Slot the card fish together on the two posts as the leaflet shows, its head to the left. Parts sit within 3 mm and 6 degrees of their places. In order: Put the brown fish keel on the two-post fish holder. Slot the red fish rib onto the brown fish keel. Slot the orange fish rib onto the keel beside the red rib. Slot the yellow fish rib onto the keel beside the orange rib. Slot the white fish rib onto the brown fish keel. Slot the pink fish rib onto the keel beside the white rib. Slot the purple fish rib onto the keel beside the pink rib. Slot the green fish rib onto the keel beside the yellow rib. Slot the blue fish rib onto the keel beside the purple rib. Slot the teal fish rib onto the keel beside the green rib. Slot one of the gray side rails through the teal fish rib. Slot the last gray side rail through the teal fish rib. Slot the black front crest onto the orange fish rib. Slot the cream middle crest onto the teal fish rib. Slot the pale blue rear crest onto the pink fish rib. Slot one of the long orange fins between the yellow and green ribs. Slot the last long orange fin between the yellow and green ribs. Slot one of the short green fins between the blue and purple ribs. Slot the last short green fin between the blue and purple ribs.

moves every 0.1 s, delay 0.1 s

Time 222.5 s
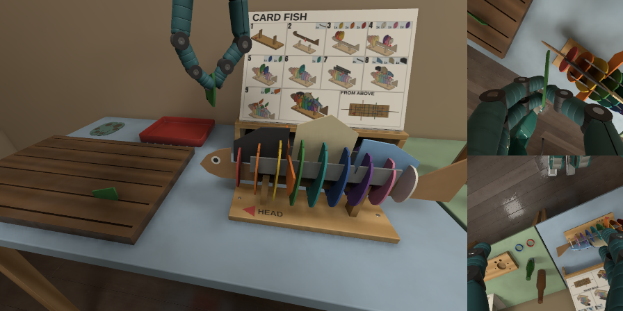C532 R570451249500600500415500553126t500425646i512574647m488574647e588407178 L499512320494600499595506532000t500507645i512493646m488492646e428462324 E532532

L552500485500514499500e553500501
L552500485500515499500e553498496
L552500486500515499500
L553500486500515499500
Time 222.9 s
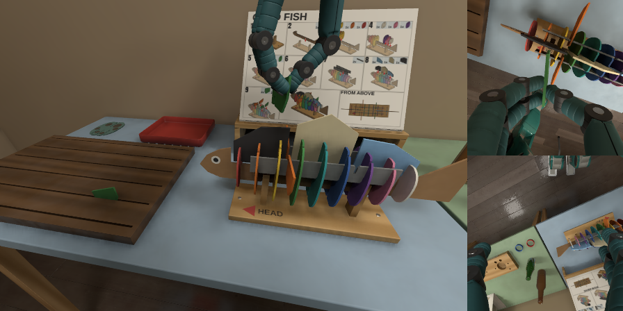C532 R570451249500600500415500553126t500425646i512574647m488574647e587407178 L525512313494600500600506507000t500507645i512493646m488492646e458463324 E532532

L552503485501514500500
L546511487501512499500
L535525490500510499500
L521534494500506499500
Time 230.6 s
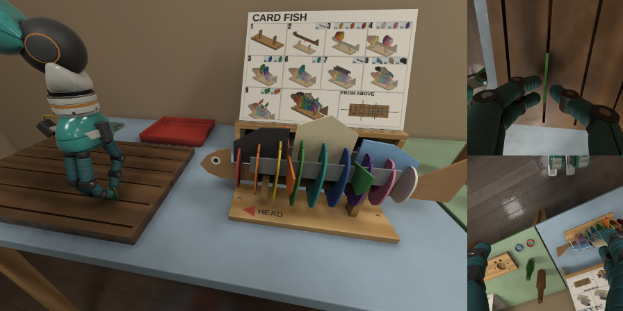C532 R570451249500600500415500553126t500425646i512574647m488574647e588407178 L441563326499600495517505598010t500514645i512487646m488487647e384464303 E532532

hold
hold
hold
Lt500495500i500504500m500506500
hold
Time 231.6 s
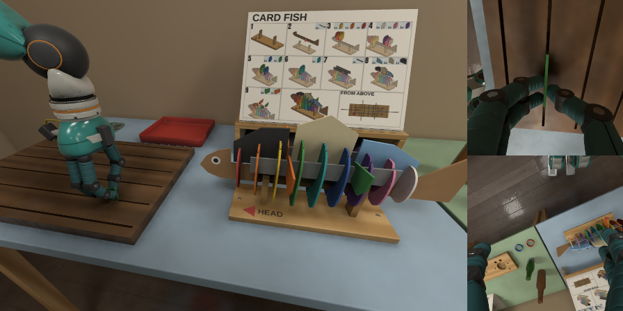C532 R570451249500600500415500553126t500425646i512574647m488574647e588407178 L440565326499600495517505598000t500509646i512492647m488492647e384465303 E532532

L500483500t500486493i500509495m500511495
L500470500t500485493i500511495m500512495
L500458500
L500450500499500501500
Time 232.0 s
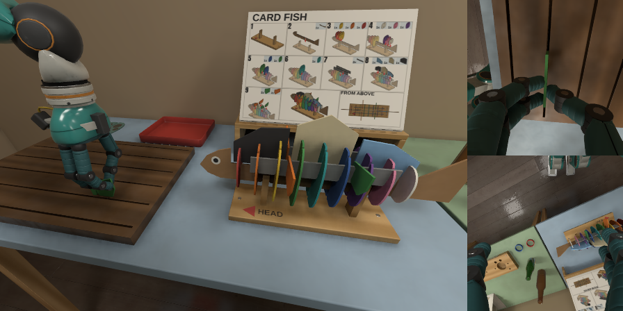C532 R570451249500600500415500553126t500425646i512574647m488574647e588407178 L441555326499600495517505598000t500508645i512493646m488493646e382458300 E532532

L500448500499500501500
L505448501500499500500
L512449501500495500500
L523455502499490500500
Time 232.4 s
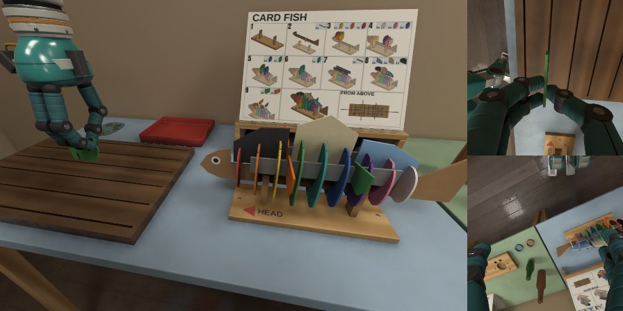C532 R570451249500600500415500553126t500425646i512574647m488574647e588407178 L441534326499600495516505599000t500508645i512493646m488493646e380450296 E532532

L535464503499486500500
L543474504499483500500
L546482504500482500500e529513531
L547487503500481500500
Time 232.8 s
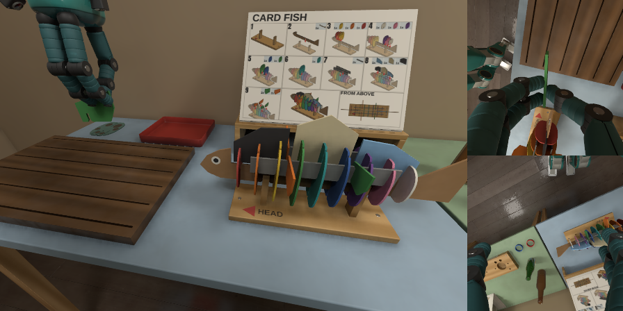C532 R570451249500600500415500553126t500425646i512574647m488574647e588407178 L458517327501600494493506600000t500508645i512493646m488493646e390454306 E532532

L547490503500481500500
L547492503500481500500
L547495503500481500500
L547497503500481499500
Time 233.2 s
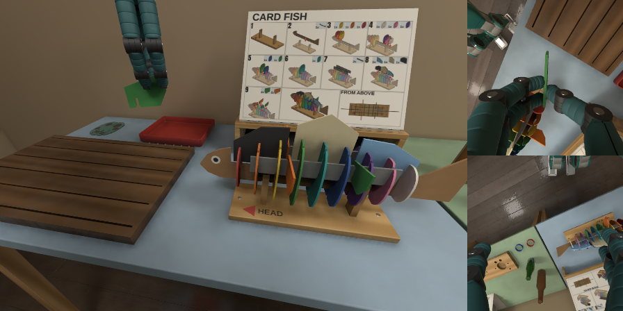C532 R570451249500600500415500553126t500425646i512574647m488574647e588407178 L476512328502600494468506595000t500508645i512493646m488493646e402458315 E532532

L547498503501481499500
L547499503501481500500
L547499503500482500500
L547499503500482499500
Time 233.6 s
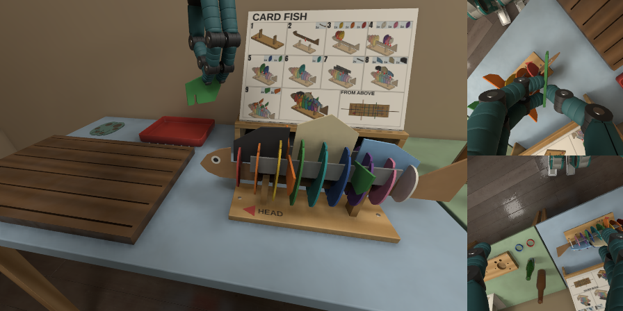C532 R570451249500600500415500553126t500425646i512574647m488574647e588407178 L497511329504600495442506581000t500508645i512493646m488493646e421461323 E532532

L546500503501481499500
L546500503501481499500
L547500502501481499500
L547500503501481499500
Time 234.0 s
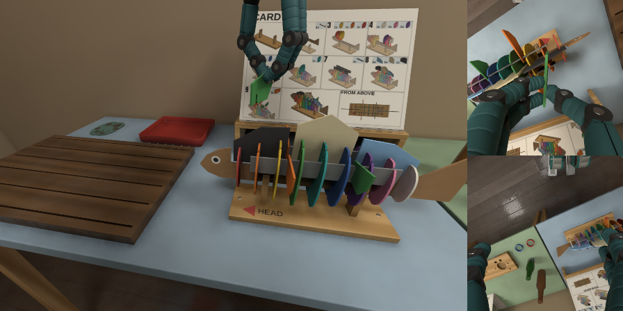C532 R570451249500600500415500553126t500425646i512574647m488574647e588407178 L521511330505600497419506559000t500508645i512493646m488493646e446462325 E532532

L547500503501481500500
L547501503501482500500
L547502502500482499500
L542511502500483499500
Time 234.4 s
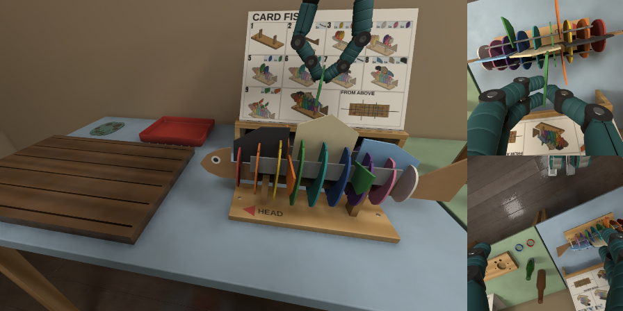C532 R570451249500600500415500553126t500425646i512574647m488574647e588407178 L542511332506600499406506534000t500508645i512493646m488493646e467462321 E532532

L533525502501487499500
L522533502501491499500
L509533501
L501526500
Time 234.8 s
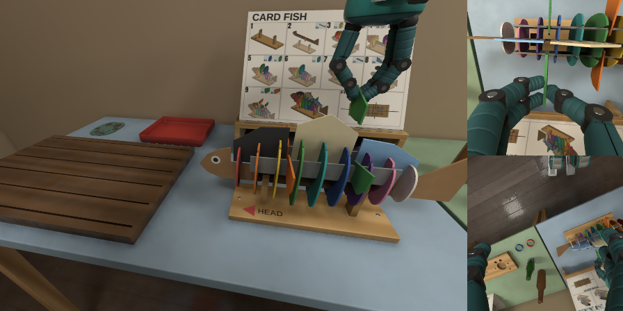C532 R570451249500600500415500553126t500425646i512574647m488574647e588407178 L554522332506600500402506516000t500508645i512493646m488493646e477468317 E532532

L499518500
L500510500
hold
hold
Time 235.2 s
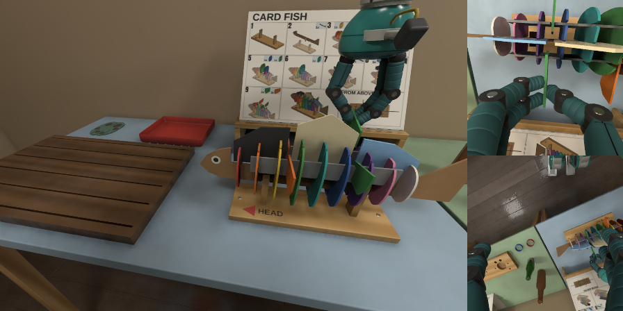C532 R570451249500600500415500553126t500425646i512574647m488574647e588407178 L554529332507600501402507516000t500508645i512493646m488493646e477471317 E532532

hold
L499505500500502500500
L498510500500503500500
L499512500
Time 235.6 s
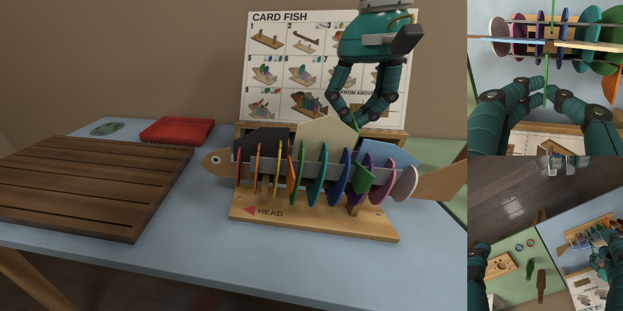C532 R570451249500600500415500553126t500425646i512574647m488574647e588407178 L554531332507600501402506518000t500508645i512493646m488493646e477471317 E532532

L500511500
L500511500
L500511500
L500511500
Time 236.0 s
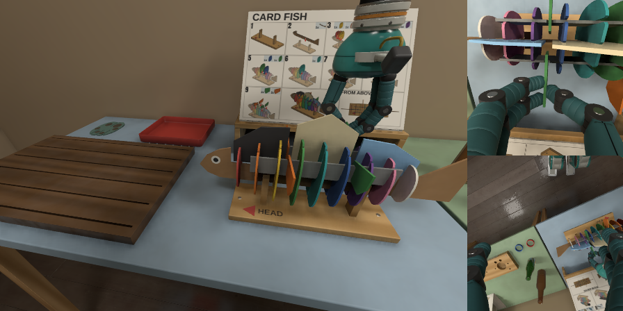C532 R570451249500600500415500553126t500425646i512574647m488574647e588407178 L554536332507600500402506519000t500508645i512493646m488493646e477475317 E532532

L500510500
L500506500
hold
hold
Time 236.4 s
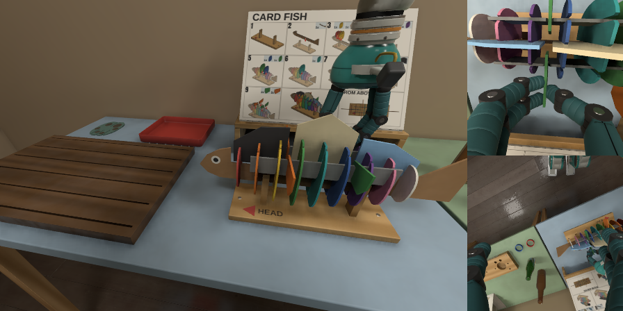C532 R570451249500600500415500553126t500425646i512574647m488574647e588407178 L554539332507600500402507519000t500508645i512493646m488493646e477476317 E532532

Lt500489495i500509496m500508497
Lt500496498i500504499m500503499
Lt500501500i500499500m500499500
Lt500502500i500498500m500498500
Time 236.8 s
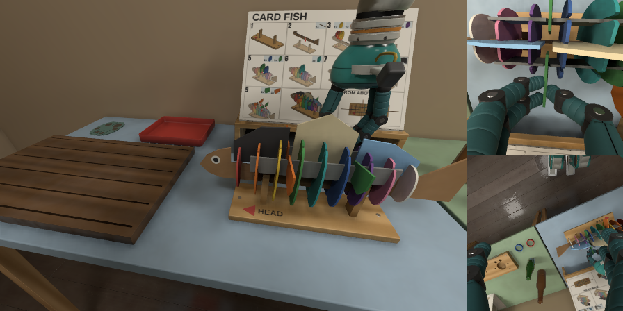C532 R570451249500600500415500553126t500425646i512574647m488574647e588407178 L554539332507600501402507519000t500508645i512492646m488493647e477476317 E532532

Lt500503500i500497500m500497500
Lt500503500i500496500m500497500
Li500497500
Lt500502500m500497500
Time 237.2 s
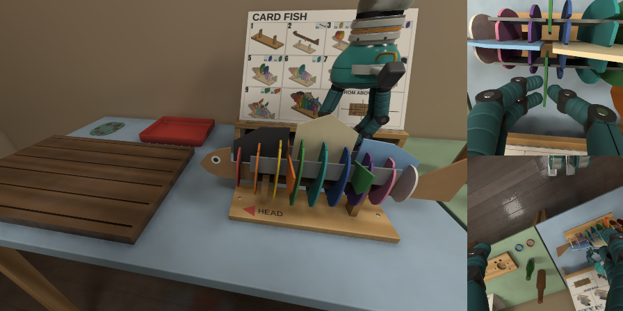C532 R570451249500600500415500553126t500425646i512574647m488574647e588407178 L554539332507600501402507519006t500512645i512489646m488490647e477476317 E532532

hold
Lt500501500
L500498501t500501500
L500497501
L500495500i500499500
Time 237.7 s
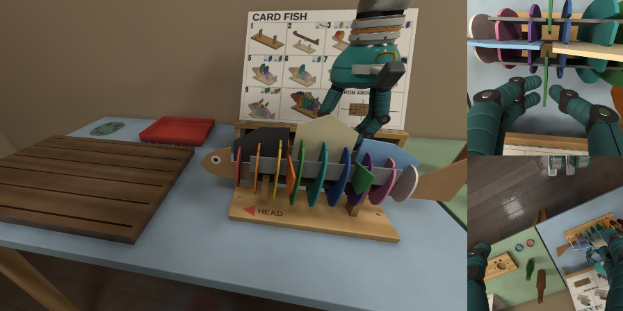C532 R570451249500600500415500553126t500425646i512574647m488574647e588407178 L554539332507600501402506519009t500513645i512488646m488487647e477476317 E532532

L500487499
L500477500
L500466500
L500457500
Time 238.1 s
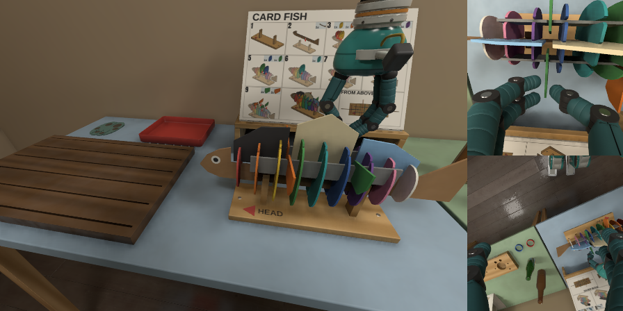C532 R570451249500600500415500553126t500425646i512574647m488574647e588407178 L554531333507600501402507519010t500514645i512487646m488487647e477470317 E532532

L500451500
L498449500
L494449499
L489452498499499501500
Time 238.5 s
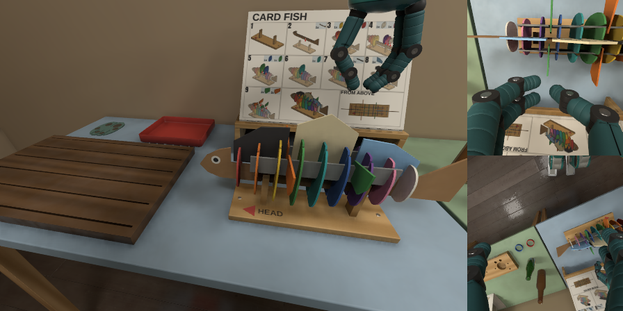C532 R570451249500600500415500553126t500425646i512574647m488574647e588407178 L553509332507600501402507519010t500514645i512487646m488487647e476459317 E532532

L486461497
L486472497500499500500
L488484498500499500500
L490493499500499500500
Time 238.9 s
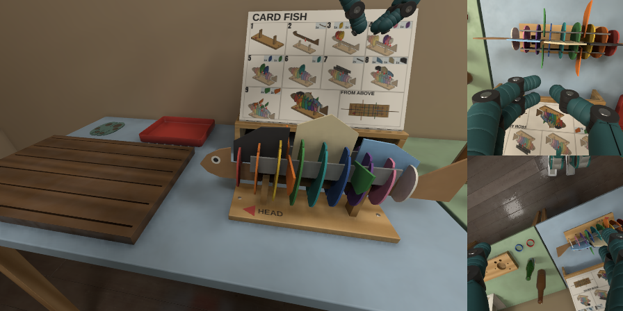C532 R570451249500600500415500553126t500425646i512574647m488574647e588407178 L548495331507600500402507518010t500514645i512487646m488487647e472453318 E532532

L494498499
hold
hold
hold
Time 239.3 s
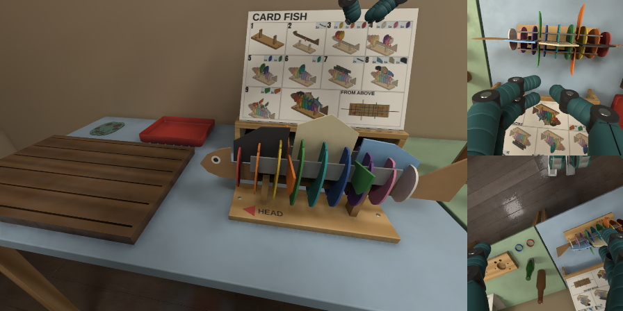C532 R570451249500600500415500553126t500425646i512574647m488574647e588407178 L545493331507600500402507517010t500514645i512487646m488487647e470452319 E532532

hold
hold
hold
hold
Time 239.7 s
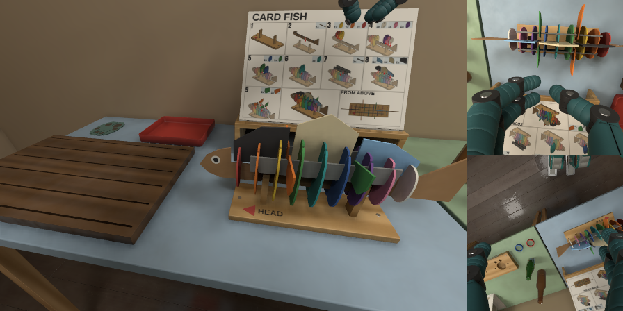C532 R570451249500600500415500553126t500425646i512574647m488574647e588407178 L545493331507600500402507517010t500514645i512487646m488487647e470452319 E532532

hold
hold
hold
hold
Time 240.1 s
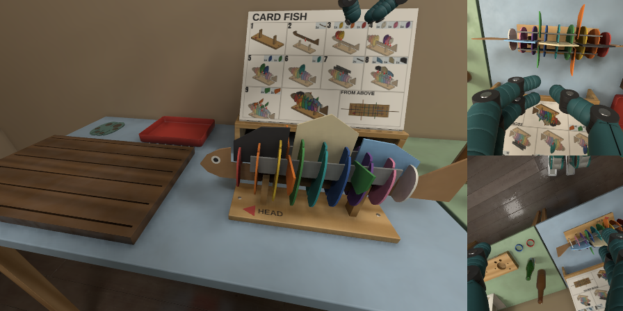C532 R570451249500600500415500553126t500425646i512574647m488574647e588407178 L545493331507600500402507517010t500514645i512487646m488487647e470452319 E532532

done
